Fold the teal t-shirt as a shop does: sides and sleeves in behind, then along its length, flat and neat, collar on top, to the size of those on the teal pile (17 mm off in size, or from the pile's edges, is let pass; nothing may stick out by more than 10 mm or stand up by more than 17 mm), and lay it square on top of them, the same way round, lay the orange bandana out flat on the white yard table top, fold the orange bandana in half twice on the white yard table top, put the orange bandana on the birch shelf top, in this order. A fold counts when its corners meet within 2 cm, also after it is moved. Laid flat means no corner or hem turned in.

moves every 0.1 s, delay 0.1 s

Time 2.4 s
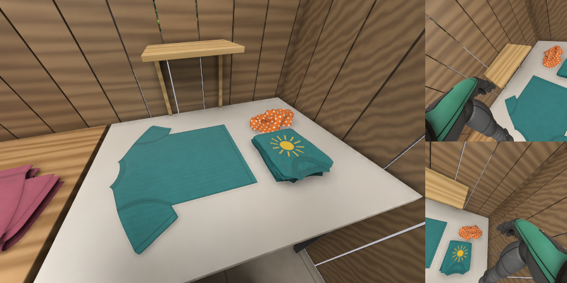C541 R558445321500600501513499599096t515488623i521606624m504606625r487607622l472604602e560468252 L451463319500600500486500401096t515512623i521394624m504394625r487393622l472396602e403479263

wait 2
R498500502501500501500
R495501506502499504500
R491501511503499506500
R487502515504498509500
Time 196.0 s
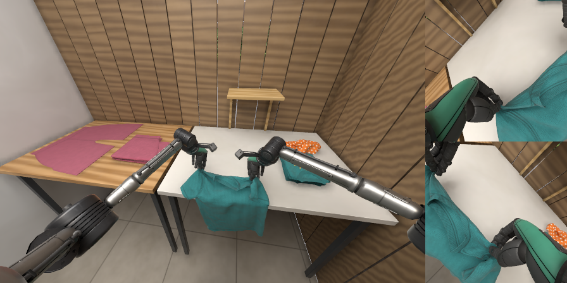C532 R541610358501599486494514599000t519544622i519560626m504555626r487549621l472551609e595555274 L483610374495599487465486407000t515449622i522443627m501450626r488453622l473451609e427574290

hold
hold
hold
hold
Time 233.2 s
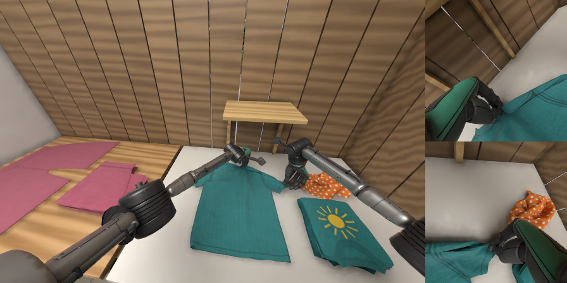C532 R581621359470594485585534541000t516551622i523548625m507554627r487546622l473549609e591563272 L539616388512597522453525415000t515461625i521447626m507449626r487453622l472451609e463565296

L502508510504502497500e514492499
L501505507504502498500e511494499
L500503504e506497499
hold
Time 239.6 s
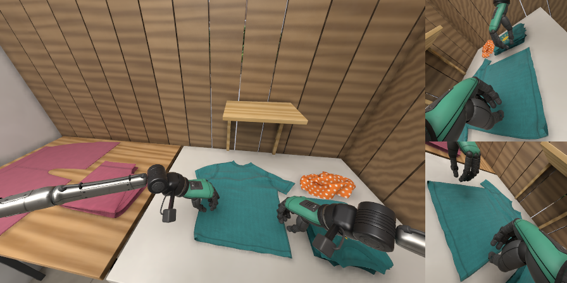C532 R556610308494600506454492588012t515534624i521560625m504560625r488561622l472563609e626546223 L493610321514599505405514473011t515466624i521440625m504440625r488439622l472437609e389550277

R494512486502482500500 L494511481499511501500
R497512490502483501500 L497511486499510501500
R498511493501485501500 L498511489499509501500
R498510494501487500500 L499510492499508500500
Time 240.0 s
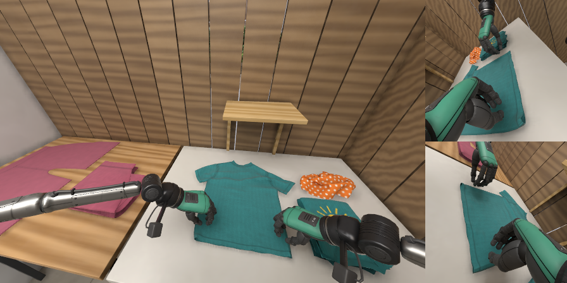C532 R553615302492599507433489574012t515534624i521560625m504560625r488561622l472563609e626545221 L490615313513599502402513488011t515466624i521440625m504440625r488439622l472437609e387549275

R498509496501489500500 L499509494499506500500
R499507497501492500500 L500507496499505500500
R500505498501494500500 L500505498500503501500
hold
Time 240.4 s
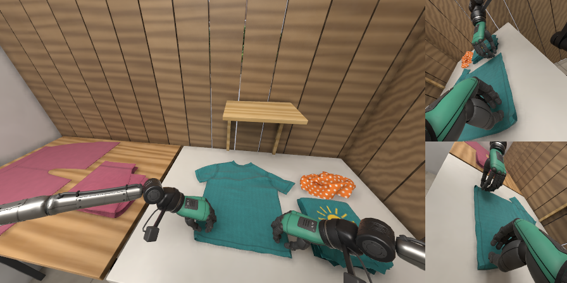C532 R552618300490599507423488562012t515534624i521560625m504560625r488561622l472563609e626546222 L490619310513599500401513497011t515466624i521440625m504440625r488439622l472437609e388551275

R500501500 L500501500500501500500
L500500500
R500500500
hold
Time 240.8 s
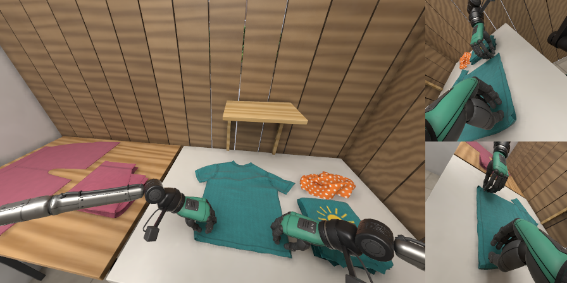C532 R552619300490599508421488560012t515534624i521560625m504560625r488561622l472563609e626547222 L490619310512599500401512499011t515466624i521440625m504440625r488439622l472437609e388551275

R500502500 L500501500
R500505500 L501505500
R500509501 L502509500
R500511501 L504512500
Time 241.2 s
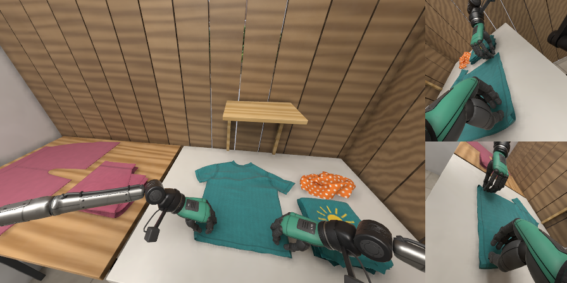C532 R552621300490599508421488560012t515534624i521560625m504560625r488561622l472563609e626547222 L490621310512599500401512499011t515466624i521440625m504440625r488439622l472437609e388552276

R500512501 L504512501
R501511501 L503510501
R500507501 L502507501
R500504500t500499501 Lt500501500
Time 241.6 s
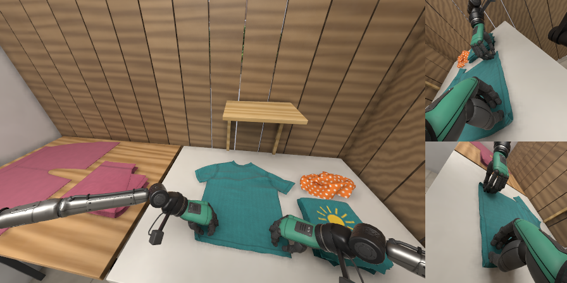C532 R552625301490599508421488560011t515534624i521560625m504560625r488561622l472563609e625549223 L491624310512599500401512499011t515466624i521440625m504440625r488439622l472437609e390554277

hold
hold
Lt500502501
R500504500t501498501 L500504499
R499504498499499500500 L498504498
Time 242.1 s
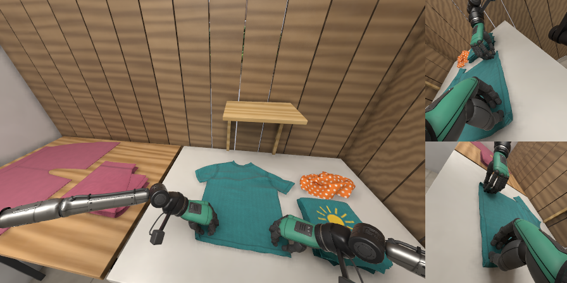C532 R552625301491599508421488560011t515535624i521560625m504560625r488561622l472563609e625549224 L492625311512599500401512499011t515466624i521440625m504440625r488439622l472437609e390554277

R497504496t501497501 L496505496
R493504493500498501500 L493504492t501503501
R490504489500497501500t502496501 L491504488
R488504485500496500500 L488504485t503506502
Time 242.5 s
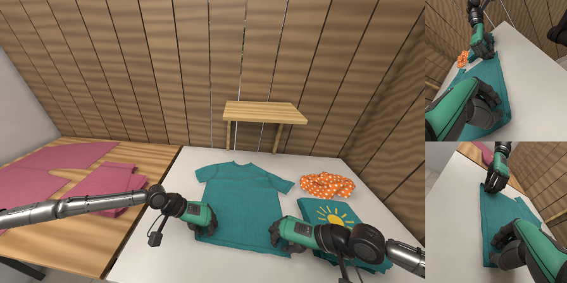C532 R551625300491599508420488559010t513535624i521560625m504560625r488561622l472563609e625549223 L490625309512599501401512499008t513463623i521440625m504440625r488439622l472437609e389554276

R488503483499495500500t504495501 L487503484t503507502
R487503482499495501500e500498500 L485503483t503508502
R487503483499495501500t504495501 L485503483t503509502
R486503483500496500500t504495501 L485504483t503509502
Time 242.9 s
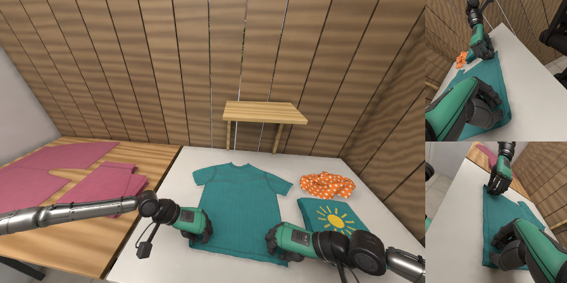C532 R547625294490599507417488554011t513535624i521560625m504560625r488561622l472563609e625549223 L486625304513599501401513499008t514463624i521440625m504440625r488439622l472437609e385552271

R486503483500496500500 L486504483t503509502
R486503482499495500500t504495502 L485504482t503509502
R487503483499495500500 L485504482t504510502
R487503483499495501500 L485504482
